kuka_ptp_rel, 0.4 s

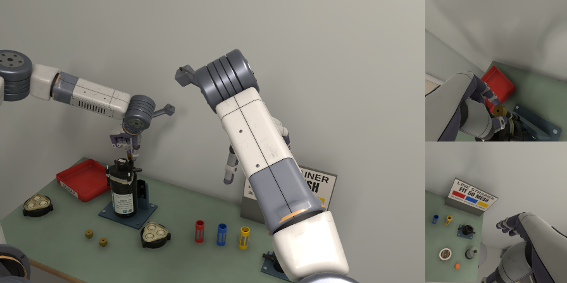R joints 104 53 -69 113 -101 98 -123, 514 -216 473, 0 0 -100, 100 0 0, 96, tips 15 -12 123, 21 106 124, 4 106 125, -13 107 122, -28 104 102. L joints 98 34 -113 84 70 -95 129, 621 285 207, 1 0 -100, -20 -98 0, 7, tips 15 -31 124, 16 -62 124, 7 -45 62, -10 -43 55, -22 -41 51. Torso joints 760. Camera 13 -544 875, 66 55 -52, 67 -74 6

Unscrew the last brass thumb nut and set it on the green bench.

R: PTP_REL {A1 0.10, A2 0.06, A3 0.08, A4 0.07, A5 0.11, A6 0.09, A7 0.02}
L: PTP_REL {A1 2.78, A2 4.92, A3 -2.14, A4 8.91, A5 -5.86, A6 8.02, A7 -11.48}
L: GRIP(11.6)
L: SET_thumb({thumb_x -3.5, thumb_y 21.1, thumb_z 6.0})
L: SET_index({index_x -2.5, index_y -17.9, index_z 5.9})
